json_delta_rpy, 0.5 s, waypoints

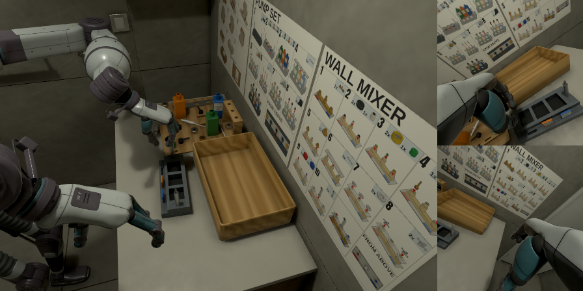R 613 -354 1211, 1 0 -100, 100 0 1, 119, tips 21 -14 152, 30 130 154, 6 130 154. L 664 76 1066, 2 0 -100, -99 -12 -2, 18, tips 22 -39 153, 34 -78 155, 9 -78 155. Camera 765 -637 1711, 10 72 -69, 99 -11 2

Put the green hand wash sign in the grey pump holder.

{"right": {"position": {"x": 0.0, "y": 0.1, "z": -0.5}, "rotation": {"roll": -0.1, "pitch": 0.1, "yaw": 0.0}, "thumb": {"thumb_x": -0.1, "thumb_y": 0.2, "thumb_z": 0.1}, "index": {"index_x": 0.0, "index_y": -0.2, "index_z": 0.1}, "middle": {"middle_x": 0.0, "middle_y": -0.1, "middle_z": 0.0}}, "left": {"position": {"x": 23.0, "y": 129.4, "z": -25.9}, "rotation": {"roll": 0.1, "pitch": 1.0, "yaw": 2.0}, "thumb": {"thumb_x": 0.2, "thumb_y": 0.0, "thumb_z": 0.1}, "index": {"index_x": 0.0, "index_y": -0.4, "index_z": 0.0}, "middle": {"middle_x": 0.0, "middle_y": 0.5, "middle_z": 0.0}}}
